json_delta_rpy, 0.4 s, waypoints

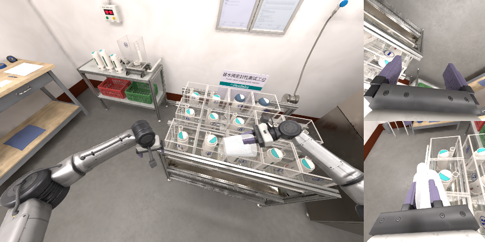R 473 -376 1113, 21 84 -50, 97 -24 1, 22. L 513 82 1071, 0 0 -100, 0 100 0, 94. Base. Head -11 52. Camera 234 -14 1635, 61 -12 -78, -19 -98 0

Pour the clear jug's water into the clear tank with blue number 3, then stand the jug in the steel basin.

{"right": {"position": {"x": -2.7, "y": -8.9, "z": -2.3}, "rotation": {"roll": 3.4, "pitch": -0.7, "yaw": 0.0}, "grip": 0.00}, "left": {"position": {"x": 0.4, "y": -0.1, "z": 0.2}}, "base": {"forward": 0.1, "left": 0.4, "turn_left": 0.0}}
